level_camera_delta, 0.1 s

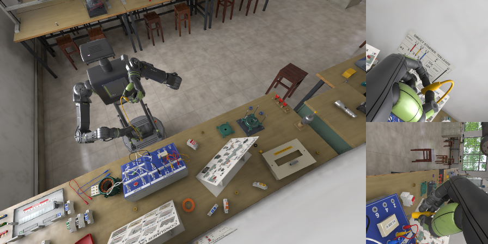R -329 973 465, 61 73 -30, 46 -2 89, 2, tips 15 38 124, 21 55 126, 4 55 125, -13 49 122, -28 50 109. L -288 620 480, -48 24 -84, -87 0 50, 0, tips 21 -35 107, 22 -56 107, 6 -45 63, -10 -43 56, -22 -41 51. Base. Camera 2018, -4 86 51, 100 4 0

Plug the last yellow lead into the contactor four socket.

R500500500500500500498t502516494i499489496m500496498r500500500l500500500 L500500500500500500500t501489495i499510493m500500500r500501500l500500500 B500500500
